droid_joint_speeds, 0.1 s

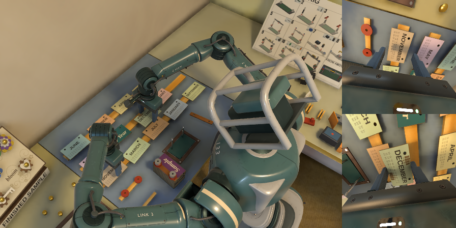R joints 108 15 -104 87 -73 82 -21, 469 -22 59, 2 -1 -100, 100 0 2, 57. L joints 125 51 -124 111 -72 78 -38, 425 237 59, 1 0 -100, 100 0 1, 68. Torso joints 250. Base. Camera -52 549 1055, 36 -50 -79, -79 -61 3

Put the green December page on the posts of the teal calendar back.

[0.32, 0.25, 0.10, 0.79, 0.20, 0.01, 0.51, 0.48, 0.02, 0.00, 0.01, -0.01, 0.02, 0.02, 0.00, 0.38, -0.009, 0.000, 0.000, 0.00]
